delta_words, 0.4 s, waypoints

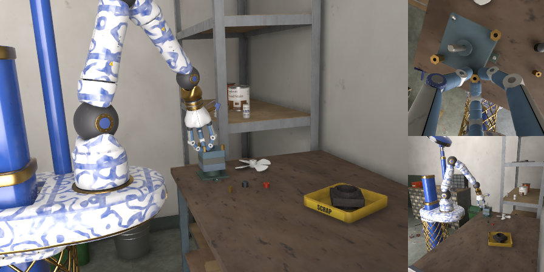R -15 301 1204, 15 96 24, 15 22 -96, 11, tips 0 -15 148, 11 6 147, -12 6 146. Base. Camera 420, -1 21 98, 100 5 0

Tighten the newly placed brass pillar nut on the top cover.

R down 1 away 1 tipnear 4 ccw 29 tipright 7 open 11t500495499i506504499m494504500 B500500500
